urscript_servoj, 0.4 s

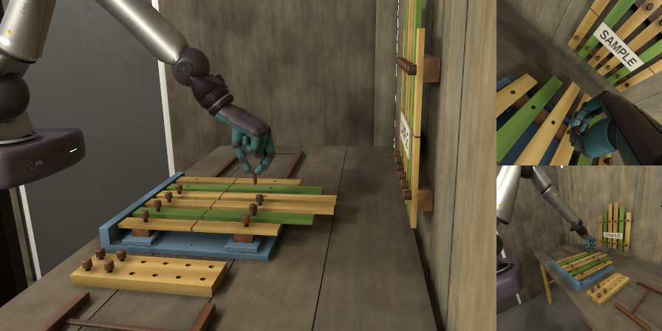R joints -3 34 0 102 1 7 -2, 609 48 116, -1 -1 -100, 100 7 -1, 7, tips 15 35 124, 24 57 125, 6 57 125, -10 42 56, -22 41 52. Torso joints 649. Base. Camera 837 -834 362, -25 93 -26, 97 25 -5
servoj([-0.0508, 0.5872, 0.0087, 1.7860, 0.0147, 0.1264, -0.0321])
rq_move(236)
set_thumb([0.015, 0.035, 0.124])
set_index([0.024, 0.057, 0.125])
set_middle([0.006, 0.057, 0.125])
set_ring([-0.010, 0.042, 0.056])
set_little([-0.022, 0.041, 0.052])
set_torso([0.649])
set_base([0.000, 0.000, 0.0000])

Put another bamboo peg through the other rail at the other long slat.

servoj([-0.0780, 0.6527, 0.0374, 1.7299, 0.0036, 0.1114, -0.0458])
rq_move(255)
set_thumb([0.016, 0.046, 0.120])
set_index([0.023, 0.051, 0.123])
set_middle([0.005, 0.051, 0.122])
set_ring([-0.011, 0.042, 0.056])
set_little([-0.021, 0.041, 0.052])
